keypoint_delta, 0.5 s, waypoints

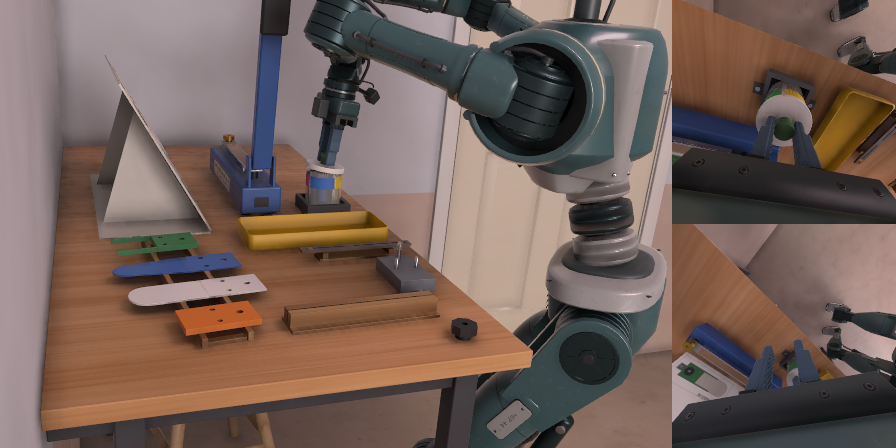R 37 198 1561, 1 100 1, 97 0 -22, 28. L 2 327 1380, -14 99 -7, 41 -1 -91, 25. Base. Camera 438, 2 32 95, 100 -6 0

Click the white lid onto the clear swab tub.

R500500500 L485502494518503512522503504 B500500500
